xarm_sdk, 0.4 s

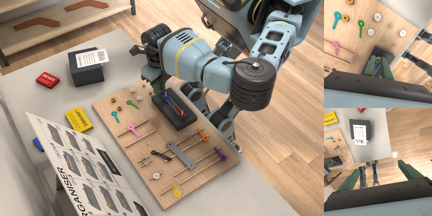R 438 -249 339, 0 0 -100, 0 -100 0, 110. L 436 118 81, 0 0 -100, -97 -26 0, 17. Base. Camera 800 732 860, -33 -54 -78, -84 55 -3
right.set_servo_cartesian([438.2, -249.3, 339.1, -179.9, 0.0, 0.0])
right.set_gripper_position(850)
left.set_servo_cartesian([435.9, 118.0, 80.8, -179.8, -0.2, -74.8])
left.set_gripper_position(134)
base.move(0.0, 0.0, 0.0)

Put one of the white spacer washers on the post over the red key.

right.set_servo_cartesian([438.3, -249.3, 339.0, -180.0, 0.0, 0.0])
left.set_servo_cartesian([421.6, 205.0, 89.3, -180.0, 0.0, -74.9])
left.set_gripper_position(103)
base.move(0.1, 0.0, 0.0)
